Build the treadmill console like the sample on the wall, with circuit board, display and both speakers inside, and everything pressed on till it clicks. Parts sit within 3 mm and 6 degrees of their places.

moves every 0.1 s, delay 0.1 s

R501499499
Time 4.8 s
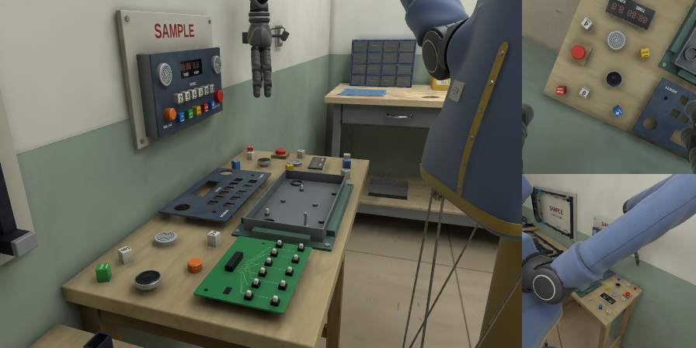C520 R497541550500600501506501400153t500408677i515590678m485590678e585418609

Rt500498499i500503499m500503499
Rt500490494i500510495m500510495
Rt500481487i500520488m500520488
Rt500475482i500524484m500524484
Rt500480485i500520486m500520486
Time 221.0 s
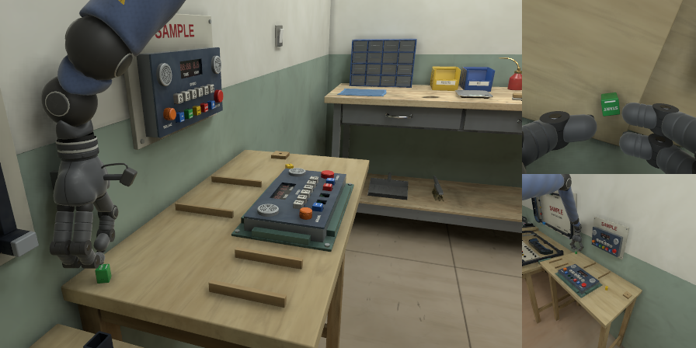C520 R426591397499600496496496400022t500477659i515521660m485521660e515431428

hold
hold
R502498500
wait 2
R502496499
R502497499
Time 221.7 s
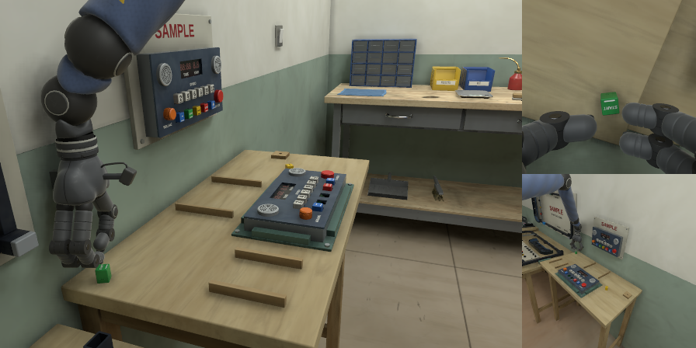C520 R426591397499600496496496400022t500477659i515521660m485521660e515430428

R501503499
R501509500
R502507501
hold
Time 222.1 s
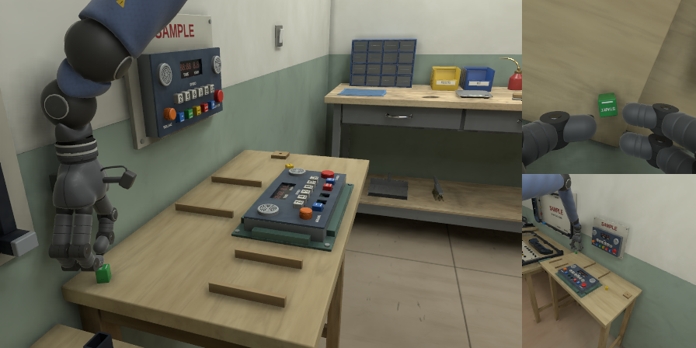C520 R426593396500600497496497400022t500477659i515521660m485521660e514433427

R501497500500500500500
hold
hold
R502501500
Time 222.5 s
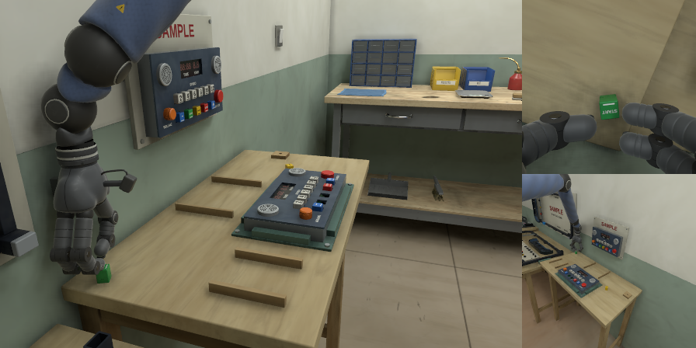C520 R426593397500600497496497400022t500477659i515521660m485521660e514433427

R502504500
hold
R502499500e497513502
hold
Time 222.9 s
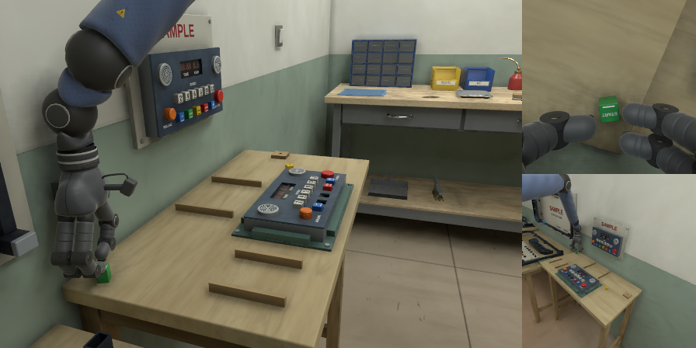C520 R426595396500600497496497400022t500477659i515521660m485521660e514435428

hold
hold
Rt500505500i500495500m500496500
Rm500495500
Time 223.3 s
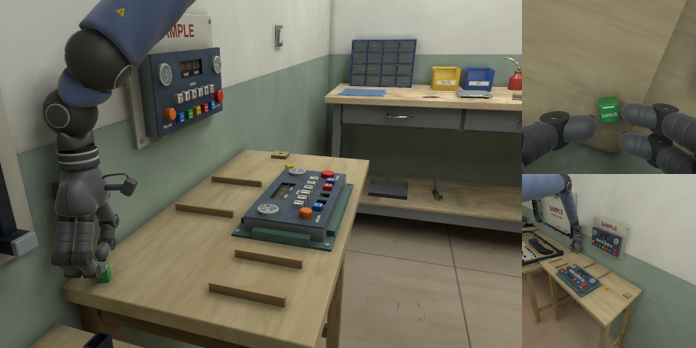C520 R426595396500600497496497400022t500477659i515521660m485521660e514435428

Rt500505500i500494500m500495500
Rt500504500i500496500m500495500
R502498501
Rt500500499i500498499m500499499
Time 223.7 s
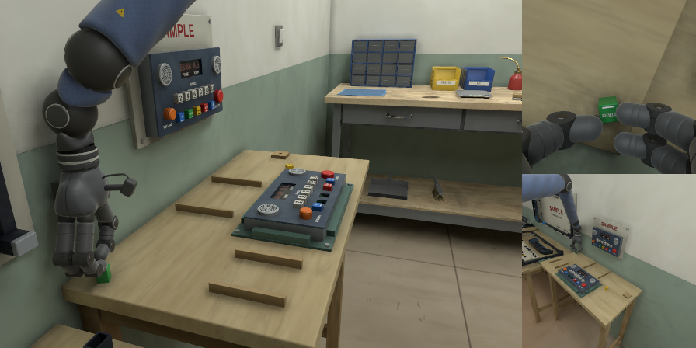C520 R426595396500600497496497400009t500483659i515515661m485515660e514435428

Rt500501499i500497499m500498499
Rt500499500i500499500m500499500
Rt500501499i500498499m500498499
Rt500501501i500501501m500500501
Ri500501500
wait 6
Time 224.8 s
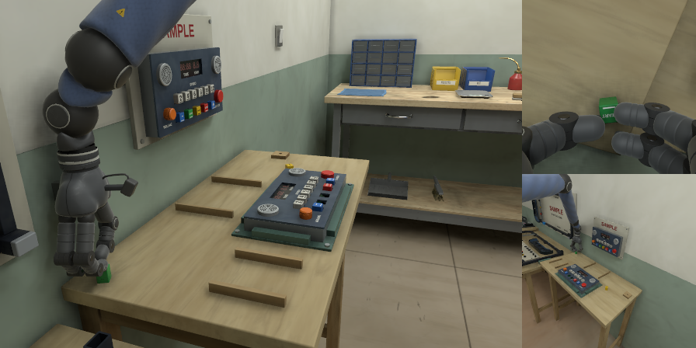C520 R426595397500600497496497400007t500485659i515514660m485514660e514435429

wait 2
R501495500
R501492499
R501489499
R502487500
R502490501
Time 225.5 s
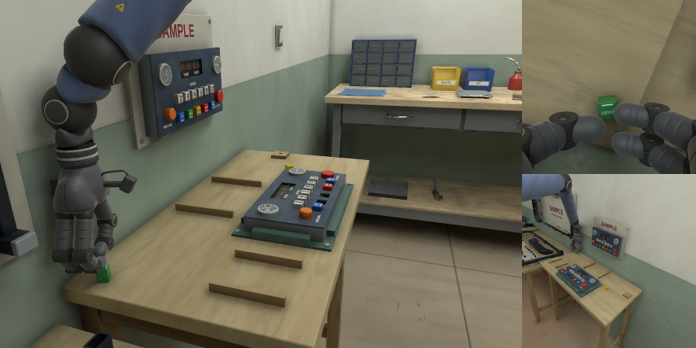C520 R426592396500600497496497400007t500485659i515514660m485514660e514432429

R502495501
hold
R501498500
Rt500496500i500504500m500504500
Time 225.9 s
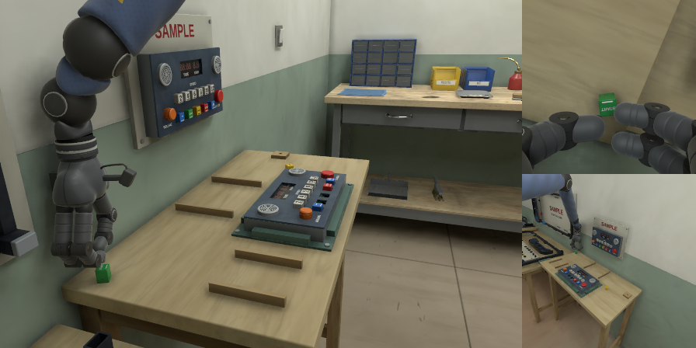C520 R426591396500600497496497400007t500485659i515514660m485514660e514432429

Rt500492500i500508500m500508500
Rt500493500i500507500
hold
hold
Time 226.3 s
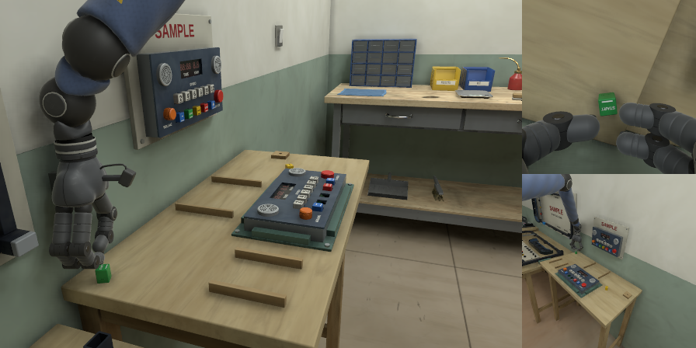C520 R426591396500600497496497400021t500478659i515521660m485521660e514432429

hold
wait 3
R502497500
R502496500
hold
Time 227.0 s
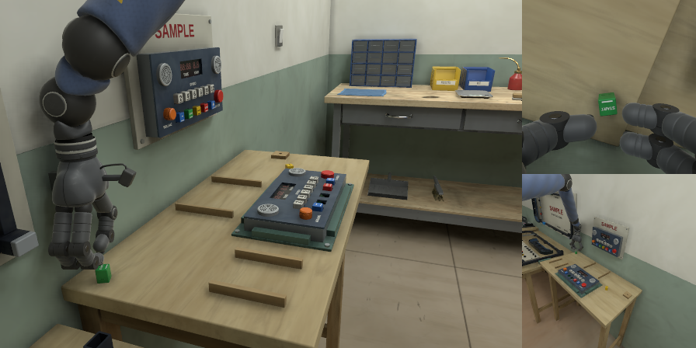C520 R426591396500600497496497400022t500477659i515521660m485522660e514432429

hold
hold
R501499500
R501504500e498517496
R502509500e498522497
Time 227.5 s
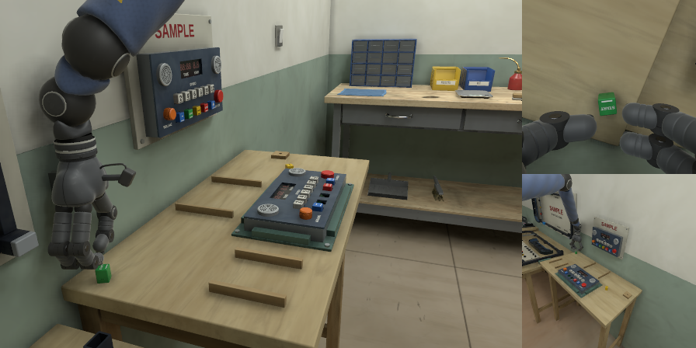C520 R426592396500600497496497400022t500477659i515521660m485522660e514433429

R502508501
hold
hold
hold
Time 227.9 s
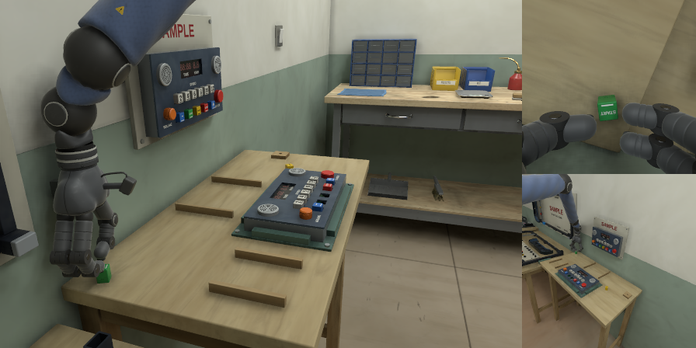C520 R426594396500600497496497400022t500477659i515521660m485522660e514435429

hold
hold
R501503501
R501506501
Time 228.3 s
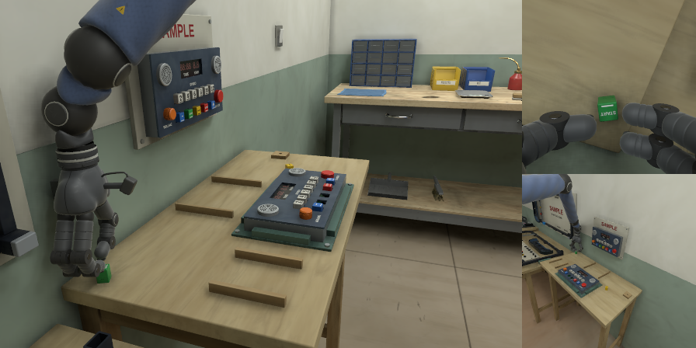C520 R426595396500600497496497400022t500477659i515521660m485522660e514436429

R501504501
hold
R502497500
hold
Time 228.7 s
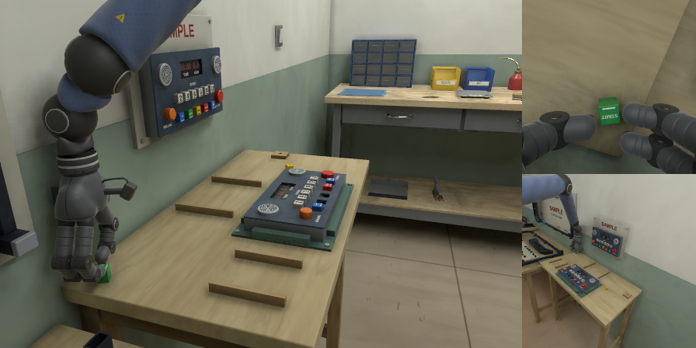C520 R426597396500600497496497400022t500477659i515521660m485522660e514437429

hold
hold
Rt500506500i500495500m500495500
hold
Ri500495500m500495500
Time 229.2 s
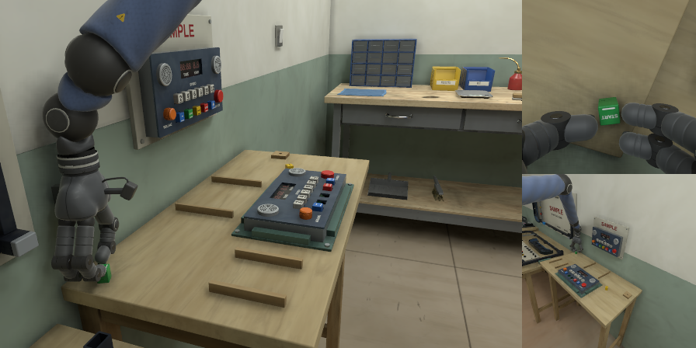C520 R426597396500600497496497400015t500481659i515518660m485519660e514437429

Rt500504500i500495500m500495500
Rt500499499i500499499m500499499
Rt500501498i500498499m500499499
R502498500500499500500i500498498
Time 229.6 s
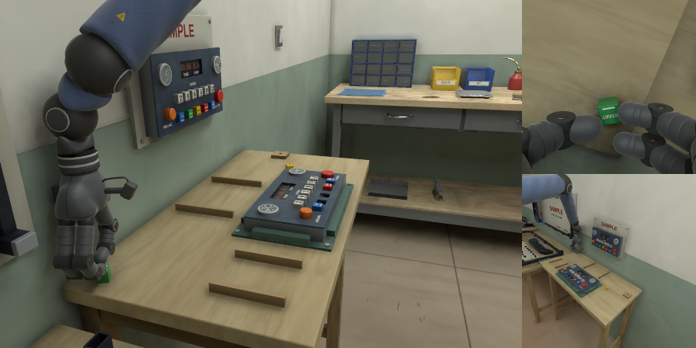C520 R426597396500600497496497400012t500481659i515517660m485515660e514437429

Rt500503498i500497499m500498499
Rt500503499
hold
hold
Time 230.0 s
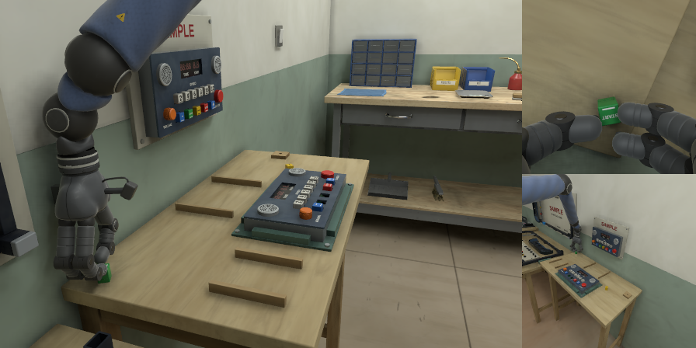C520 R426597396500600497497497400011t500482658i515517660m485514659e514437429

R502488501i500496498
R504477502500501500500
R511468505
R519463509500502500500e508473513
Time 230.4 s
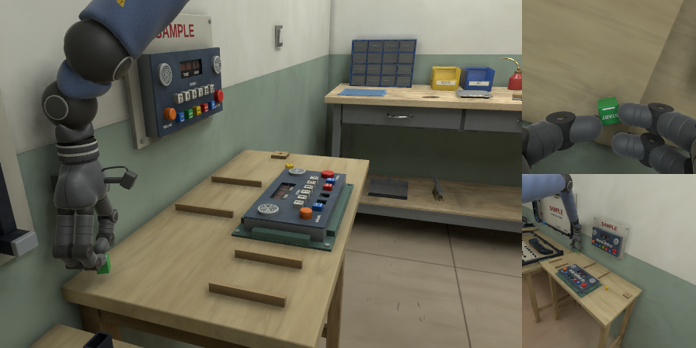C520 R428589397500600496496496400011t500482659i515517660m485514659e516430433

R528468515500504500500e510470516
R538479521500505499500e509475523
R544488525500505499500e509480530
R548495528500506499500e509484534
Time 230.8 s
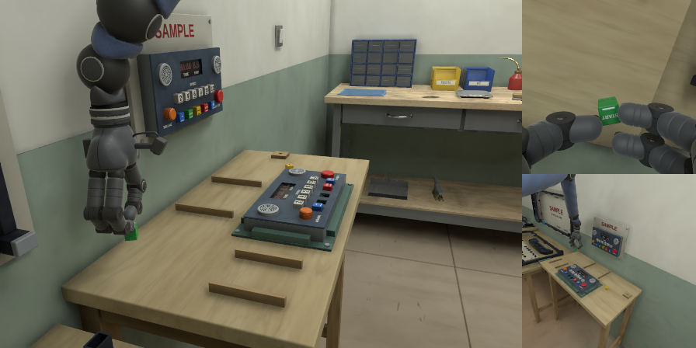C520 R443579406499600496489496401011t500482659i515517660m485514659e521414445

R551498529500507499500e510486535
R553498529500507499500e511488535
R553498529501506499500e511490533
R553498530501506499500e512489531
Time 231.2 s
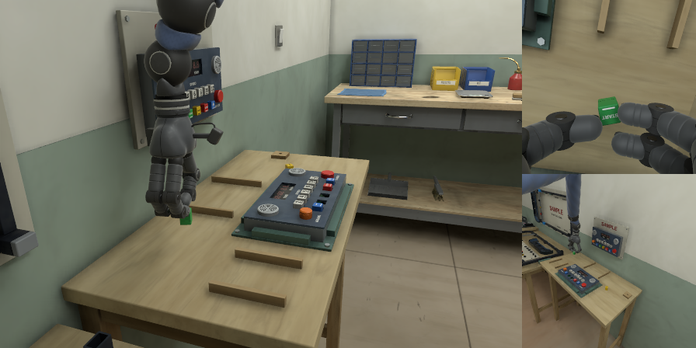C520 R465579419499600495479495402011t500482659i515517660m485514659e528406463

R555499531500507499500e513489529
R555499531500507498500e514489526
R555499531500507498500e514489524
R555499531500507499500e514489521
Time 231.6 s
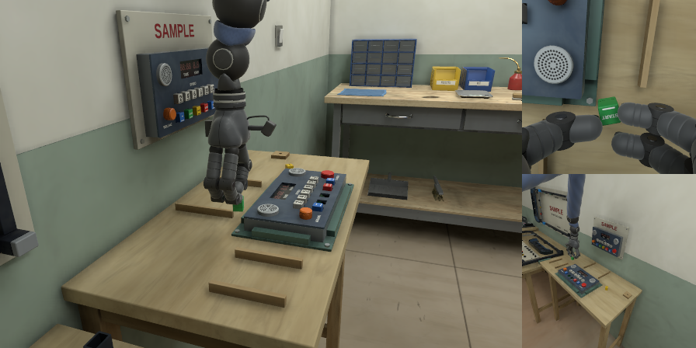C520 R489579433499600495468495405011t500482659i515517660m485514659e536398476

R555498531500507499500e515487519
R554498531500507499500e514489517
R553499531500507499500e513491515
R552501530501506499500e511494513
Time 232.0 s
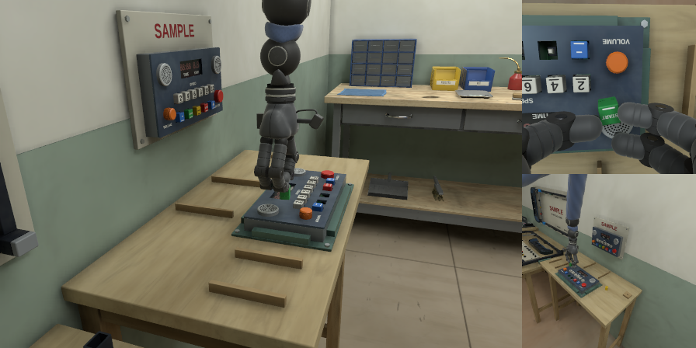C520 R513579447499600494458494409011t500482659i515517660m485514659e544391483

R547504527501506499500e507498512
R533509518500505499500e500506509
R519511511
R509507505
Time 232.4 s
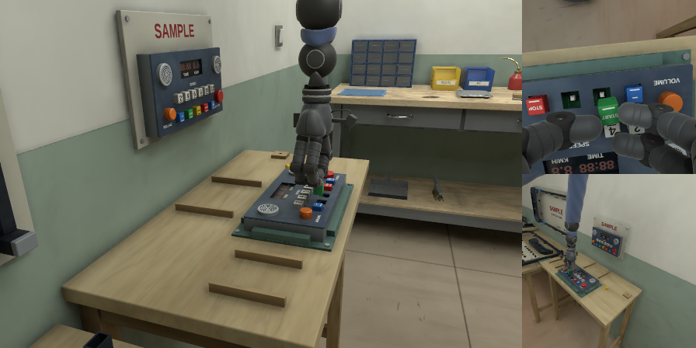C520 R528583456499600495452495412011t500482659i515517660m485514659e546391487

hold
R502498500
hold
R502499500500501500500
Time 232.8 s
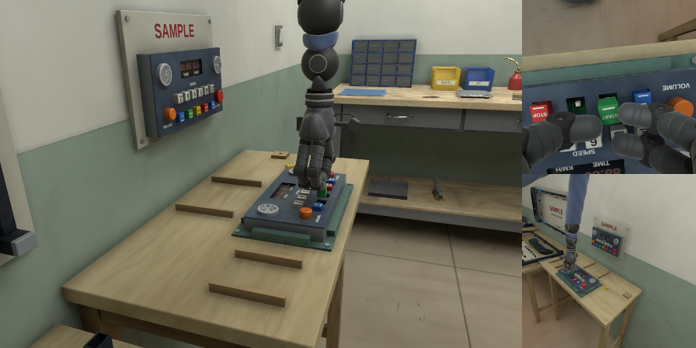C520 R528583456499600495452495412011t500482659i515517660m485514659e545391488

R501502500499503502500
R501505500499505503500
R502506500
R502505500
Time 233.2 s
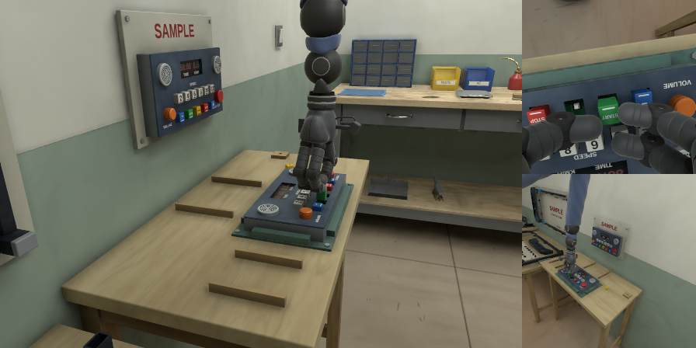C520 R528586456497600494448493415011t500482659i515517660m485514659e545394489

R501505500
R501505500
R501504500
R502504500
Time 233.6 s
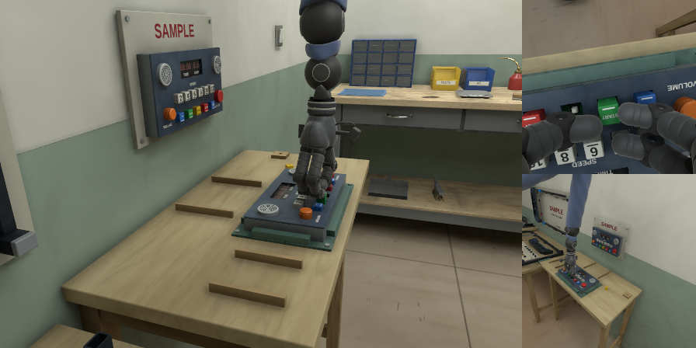C520 R528588456497600494448493415011t500482659i515517660m485514659e543397490

R502502500
R501500500
hold
hold
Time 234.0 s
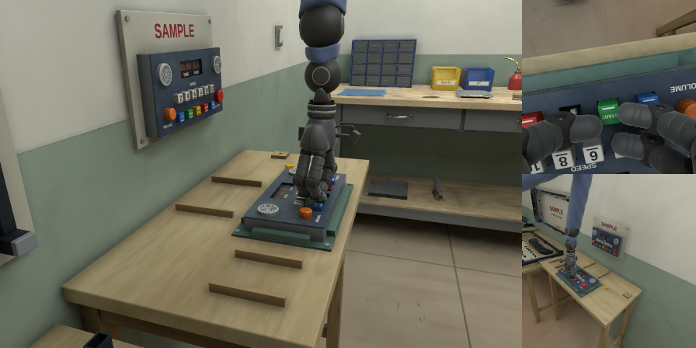C520 R528589456497600494448493415011t500482659i515517660m485514659e543398490

R501499500t500502499
Rt500501500i500499500
R502496500t500499500i500501500m500501500
R501492498499500501500t500498500i500502500m500503500
R499491488494500504500t500496500i500504500m500504500
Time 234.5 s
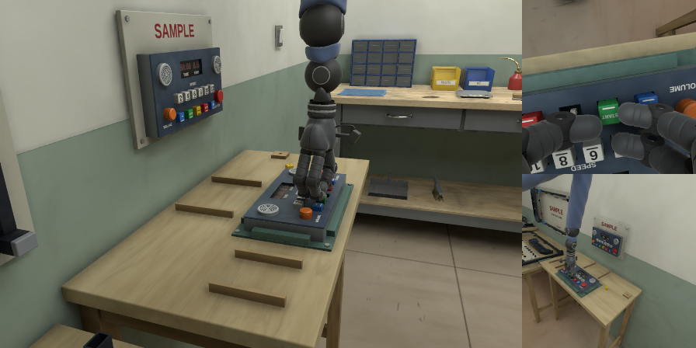C520 R528588456496600494448492415012t500481659i515518660m485514659e543396490

R497493480490500506500t500495500i500504500m500506501
R498500486492500505500t500497500m500505501
R500506495m500504501
R501509499
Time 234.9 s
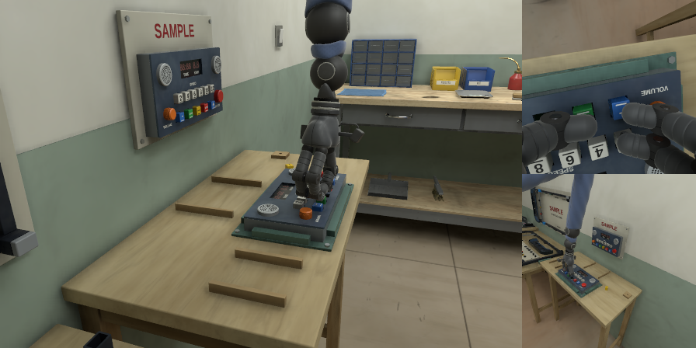C520 R527588450490598484449481416020t500478658i515521660m485520660e545399495

R501509499e492513500
R501512499t500498503
R500513499t500497504
R499513498t500495507
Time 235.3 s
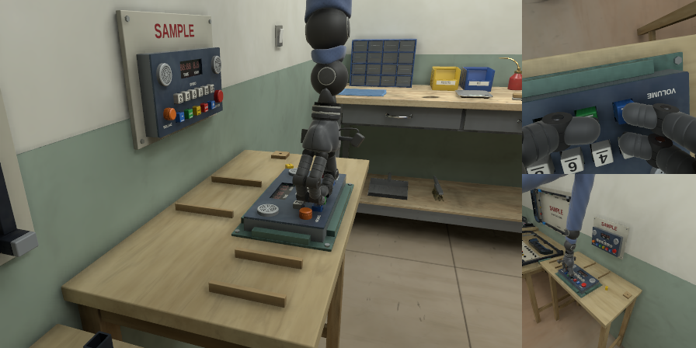C520 R527590450491598485449482416018t500481653i515522660m485521660e543400495

Rt500493508
Rt500492510
Rt500491511
R499510497t500490512
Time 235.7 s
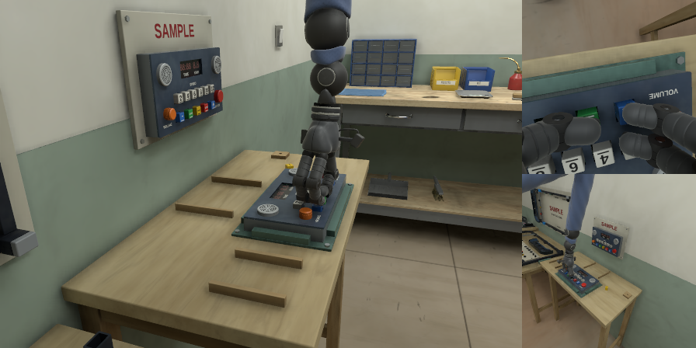C520 R527590450491599486449483416018t500481653i515522660m485521660e543400494

R499502497t500489512
R499492498t500488512
R500475505497502501500t500489510
R500460515499504500500
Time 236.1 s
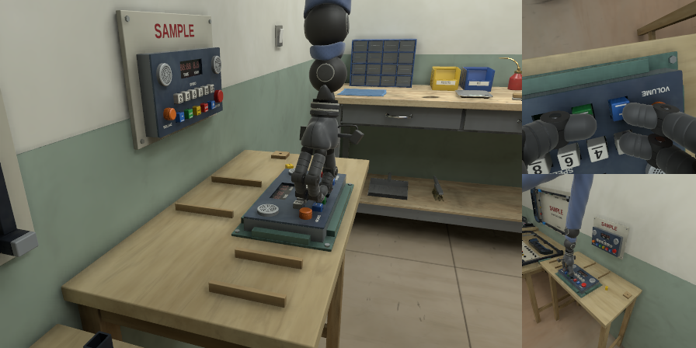C520 R526585451491598485447482417028t500471665i515522660m485521660e547394494

R500459530500509499500t500502497e527461497
R498470546500514497500t500507493e523471501
R495485555501516496500t500507493
R494496558502517496500
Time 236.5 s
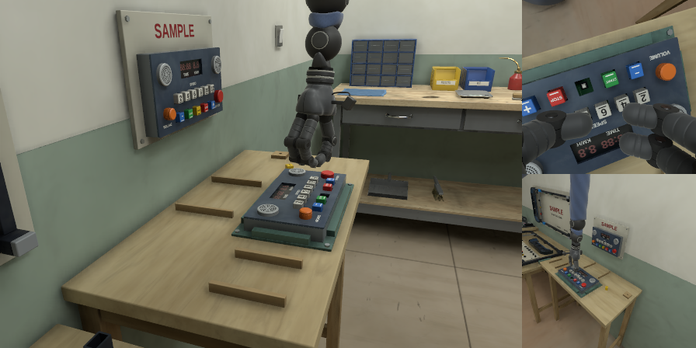C520 R525572469492599487432485428024t500475660i515522660m485521660e558380494

R493500559502517497500
R493500560502518497500
R495499559503518497500e500506509
R496499559503518497500e498507508
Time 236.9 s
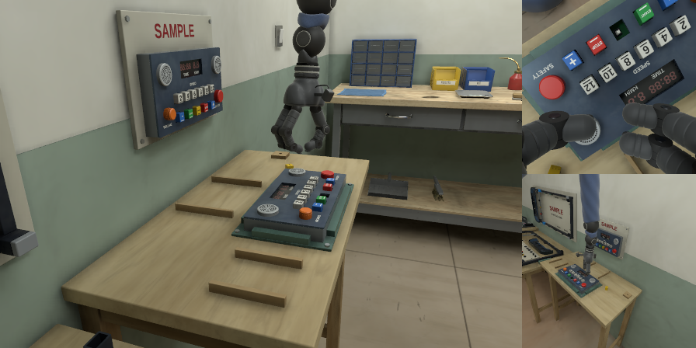C520 R522572496494599491414490449023t500476659i515522660m485521660e561380499

R495499559503517497500e498510510
R494501558503517498500
R494509556503517498500
R495520551503515498500
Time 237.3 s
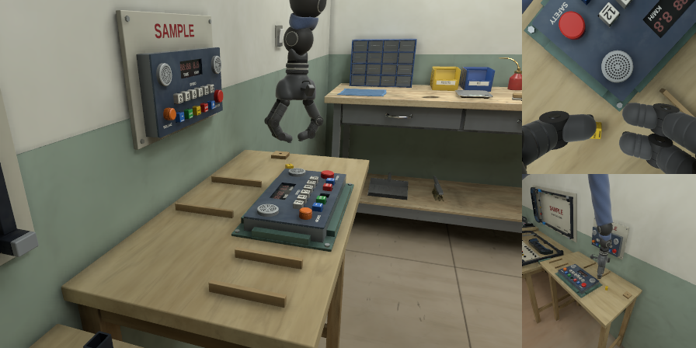C520 R519574522496600496404495473023t500476659i515522660m485521660e561384504

R497533537503511499500
R499541521502507500500
R500536508
R501524501e484527504
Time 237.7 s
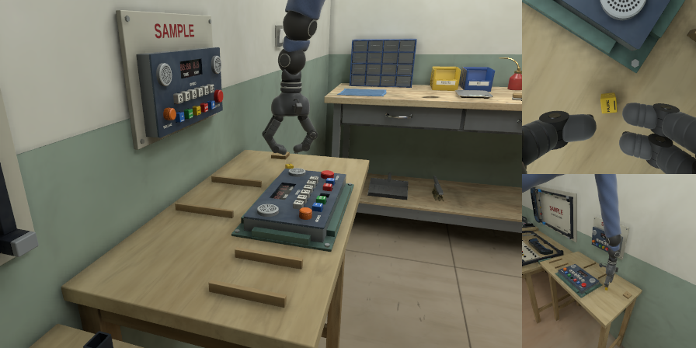C520 R518590534497600498401497485023t500476659i515522660m485521660e555399511

R502510499
R502502498
hold
hold
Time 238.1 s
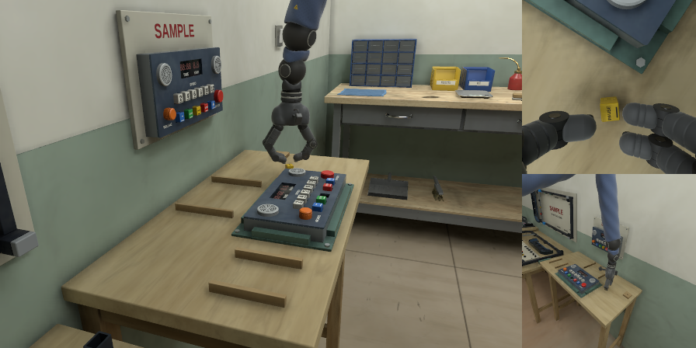C520 R518593533497600499401496485023t500476659i515522660m485521660e553402511

hold
hold
R500499500
R500499500
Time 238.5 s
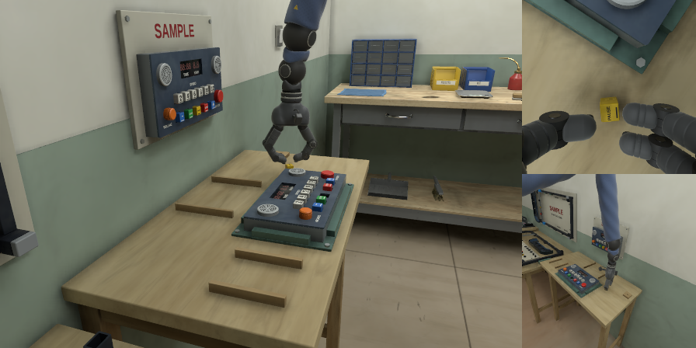C520 R518593534497600499401496485023t500476659i515522660m485521660e553402511

hold
hold
R500502500500502500500
R500505501
R501505501501501500500
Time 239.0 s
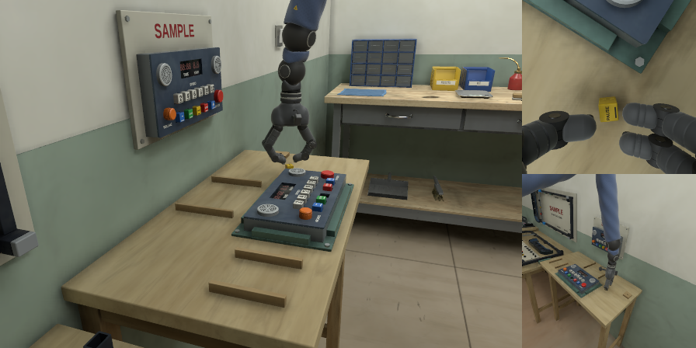C520 R517594534497600499401496487023t500476659i515522660m485521660e552403512

R501504501
R501502500
hold
R502499499
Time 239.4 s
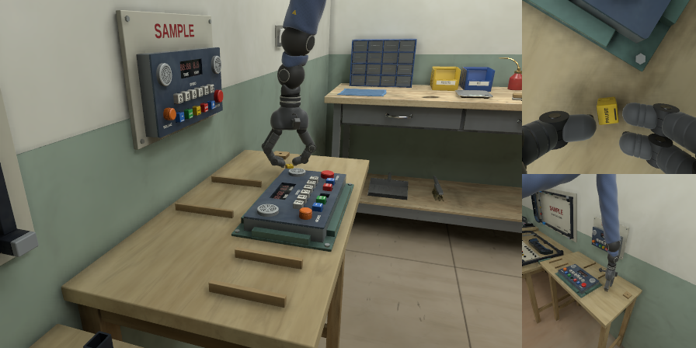C520 R517596534497600500401497487023t500476659i515522660m485521660e552405512

hold
hold
hold
Rt500504500i500495500m500495500
hold
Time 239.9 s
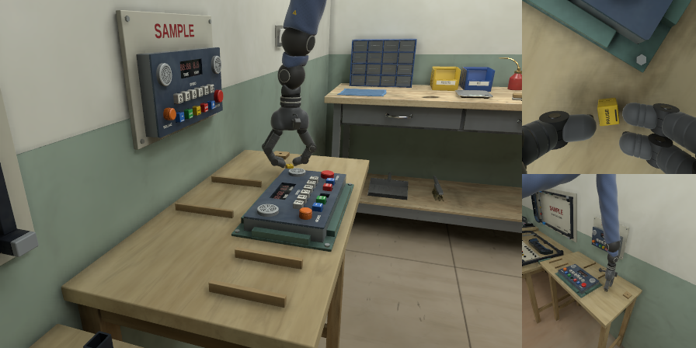C520 R517596534497600500401497487021t500477659i515521660m485520660e552405512

Rt500504500i500495500m500495500
Rt500504500i500495500m500496500
Rt500504500
Rt500499499i500499499m500500501
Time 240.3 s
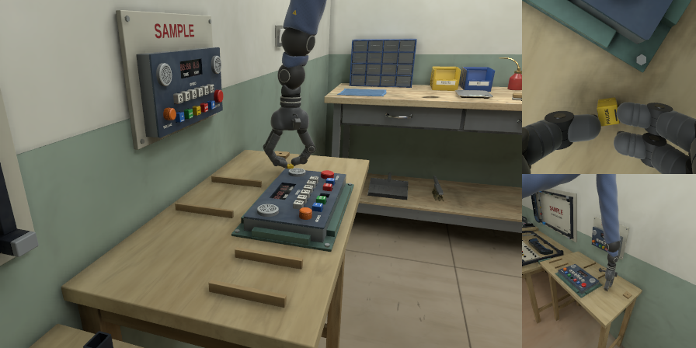C520 R517596534497600500401497487012t500481660i515516661m485515660e552405512

Rt500500498i500498498m500499499
Rt500502498i500497498
hold
Ri500497499m500498499
hold
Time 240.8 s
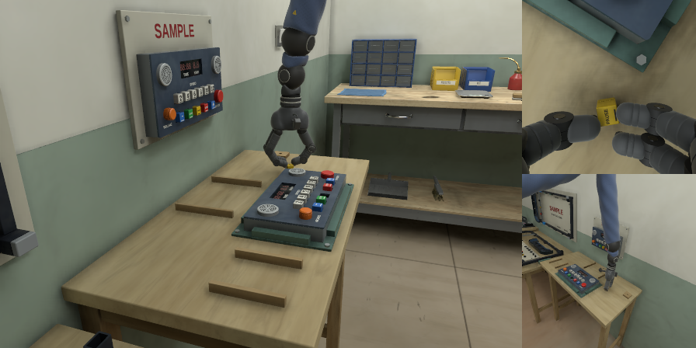C520 R517596534497600500401497487012t500481659i515516660m485514659e552405512

Rt500503499
Ri500496499m500499500
R501493499
R501483499500499500500
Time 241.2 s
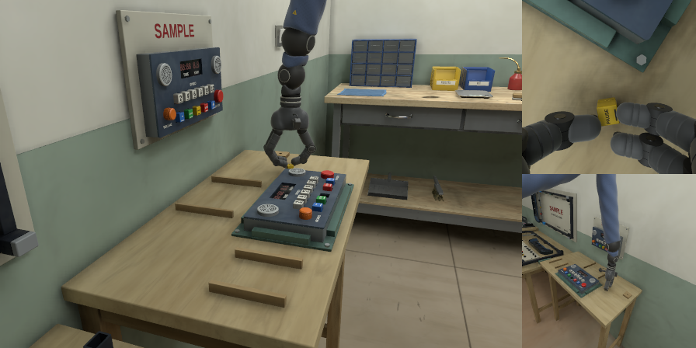C520 R518596534497600500401497487011t500481659i515516661m485512659e552405512

R503471492500491500500
R505461479500479500500
R508465467500468499500
R509478459501459499500e492483470
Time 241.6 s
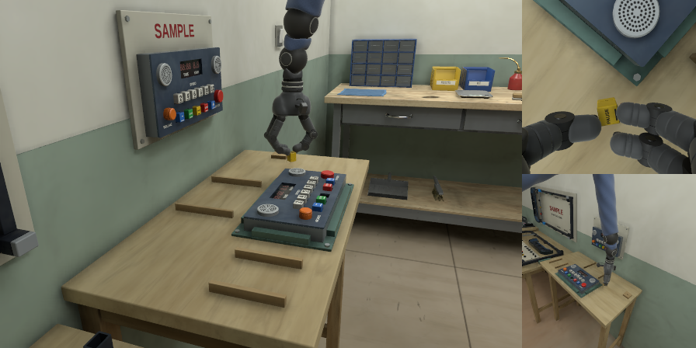C520 R519583528497600500406497465011t500481659i515516661m485512659e555394507

R509490454500454499500e486492469
R509497454499454499500e485498472
R510499454499454499500
R511498455499454499500
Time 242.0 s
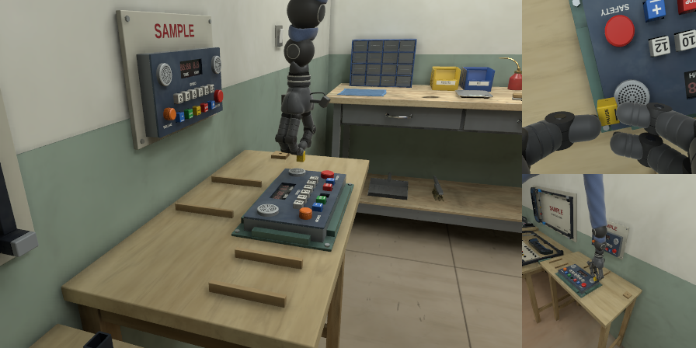C520 R523579505500600500458499409011t500481659i515516661m485512659e551386490

R512498455499453499500
R512498454499453499500e486501473
R511498454498454499500e486501472
R510498455497454499500t500504498i500495497m500499500e488502474
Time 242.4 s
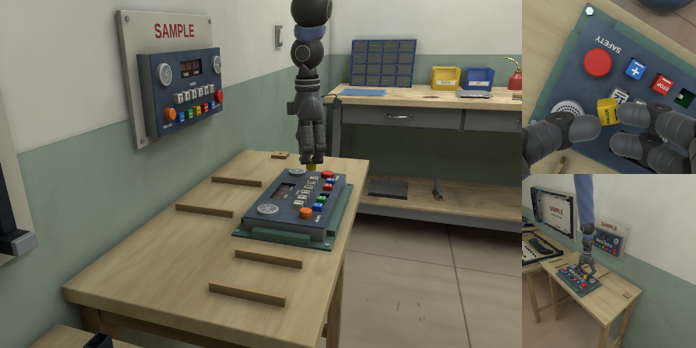C520 R527579484503600500529499404011t500481659i515516661m485512659e546384477

R510500457497455499500e489504476
R510502458497457500500e488506478
R509505465497464500500
R506509477498476500500
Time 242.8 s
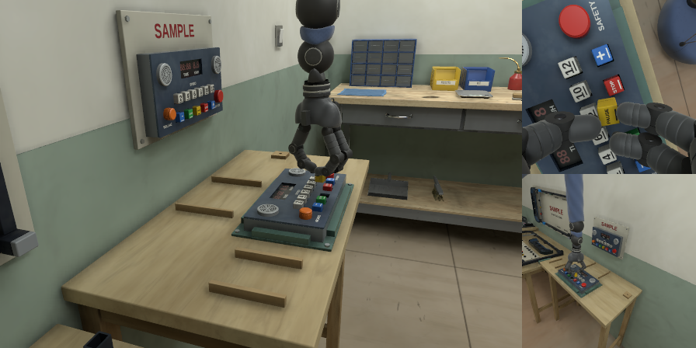C520 R531581465504600499581496441010t500481659i515516661m485511659e542385467

R504509488499487500500
R502504496
hold
R502498501500500500500
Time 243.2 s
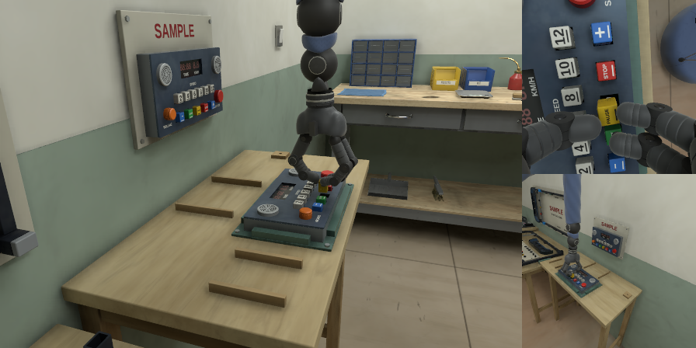C520 R531584462505600499587495451010t500481659i515516661m485511659e540388466

hold
R502500500500501500500
R503502499500504501500
R503503499500504501500
